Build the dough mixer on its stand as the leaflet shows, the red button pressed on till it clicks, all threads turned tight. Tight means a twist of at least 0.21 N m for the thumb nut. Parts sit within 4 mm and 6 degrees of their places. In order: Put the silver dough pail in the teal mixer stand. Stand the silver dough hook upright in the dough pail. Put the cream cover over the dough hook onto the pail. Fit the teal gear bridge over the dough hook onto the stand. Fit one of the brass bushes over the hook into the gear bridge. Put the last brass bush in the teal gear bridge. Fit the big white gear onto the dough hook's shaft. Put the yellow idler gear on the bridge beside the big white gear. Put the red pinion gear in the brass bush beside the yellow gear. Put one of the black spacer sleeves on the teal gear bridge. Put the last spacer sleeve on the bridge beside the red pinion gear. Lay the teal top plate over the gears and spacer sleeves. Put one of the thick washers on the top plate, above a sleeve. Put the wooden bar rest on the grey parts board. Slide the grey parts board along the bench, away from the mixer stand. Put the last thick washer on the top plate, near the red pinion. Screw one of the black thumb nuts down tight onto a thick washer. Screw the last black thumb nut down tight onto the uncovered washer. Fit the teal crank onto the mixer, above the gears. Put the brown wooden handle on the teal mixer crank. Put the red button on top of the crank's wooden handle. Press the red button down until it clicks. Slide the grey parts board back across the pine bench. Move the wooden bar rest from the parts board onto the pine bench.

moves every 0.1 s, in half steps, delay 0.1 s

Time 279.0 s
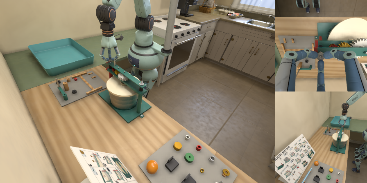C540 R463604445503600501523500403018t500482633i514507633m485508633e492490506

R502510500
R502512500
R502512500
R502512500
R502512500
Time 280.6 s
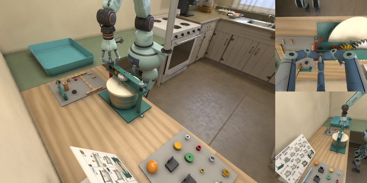C540 R463609444503600501522500402019t500481633i514507633m484508633e491491504

R500470500i506504500m496503500
R500450500
R500436500
R500436500
R500452500500500500500
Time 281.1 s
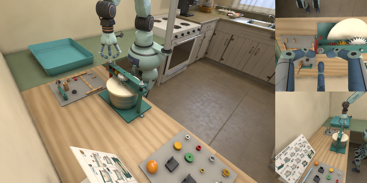C540 R463598444503600501522500402031t500476633i521512633m480511633e494488509

R500474500
R500492500
hold
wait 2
Rt500493506i506503506m494504506
Rt500477514i521512514m478513514
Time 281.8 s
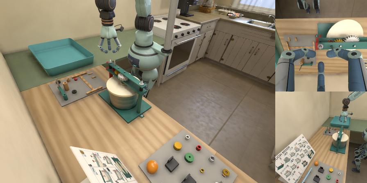C540 R464591445503600501522500402032t500476633i521512633m480511633e495487512

Rt500456515i536521515m464521515
Rt500453508i542525508m457525508
Rt500466501i530517501m470517501
Rt500481498i518510498m482511498
Rm493504498
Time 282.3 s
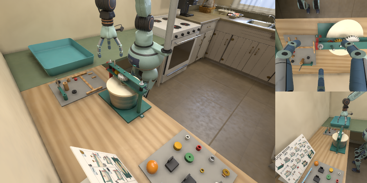C540 R464591445503600501522500402137t500423648i566538648m434538648e495487512

hold
Rt500505500i495497500m504497500
Rt500513500i490494500m510494500
hold
Rt500510499i492496499m509495499
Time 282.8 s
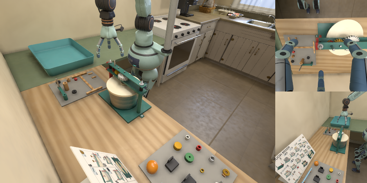C540 R464591445503600501522500402131t500427647i563536648m436537647e495487512

Rt500506499i491495499m509495499
Rt500505500i491495500m509495500
Rt500505500i490494500m510494500
Rt500506500i490494500m511494500
Rt500507500i490494500m510494500
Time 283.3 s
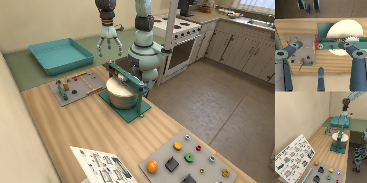C540 R464591445503600501522500402104t500437647i551529647m450529647e495487512

Rt500508500i490494500m510494500
Rt500508500i490494500m511494500
Rt500508500i490494500m510494500
Rt500509500i489494500m511494500
Rt500509500i489494500m511494500
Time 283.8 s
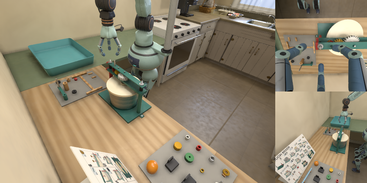C540 R464591445503600501522500402070t500450647i535520647m466519647e495487512

Rt500512500i489494500m510494500
Rt500512500i495497500m505497500
Rt500512500i496498500m504498500
Rt500512500
Rt500503499i494496498m506497498
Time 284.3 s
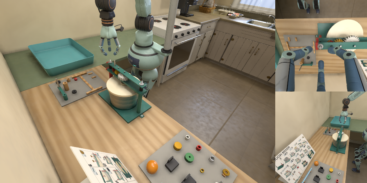C540 R464591445503600501522500402046t500466647i525515647m475514647e495487512

Rt500504500i499499500m501500500
Rt500503499i496498499m503498499
Rt500507498i494497498m506497498
Rt500502500i501501500m498501500
hold
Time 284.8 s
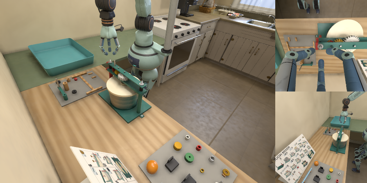C540 R464591445503600501522500402031t500474645i519511645m481511645e495487512

hold
R500486500
R496470498m499500501
R482458496498496502500
R464460492500490502500
